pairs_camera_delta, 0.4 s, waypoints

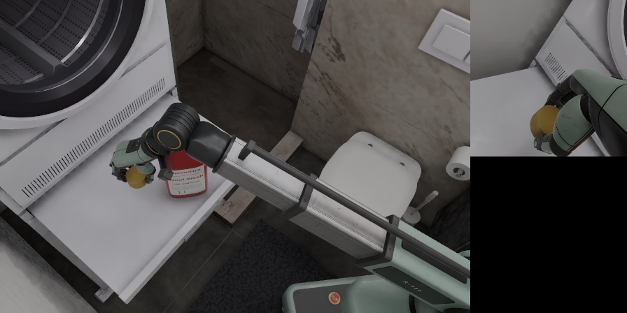R -228 49 866, -4 53 85, -99 -14 4, 39, tips 15 21 124, 21 75 126, 3 75 125, -12 68 122. Camera 951, 4 -53 -85

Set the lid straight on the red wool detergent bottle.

position x=+44 y=-75 z=-70 rotation rx=+0.8 ry=-12.1 rz=-20.0 grip=-15 thumb thumb_x=+4 thumb_y=+42 thumb_z=-17 index index_x=-1 index_y=-28 index_z=-9 middle middle_x=+1 middle_y=-17 middle_z=-5 ring ring_x=+0 ring_y=+0 ring_z=+0
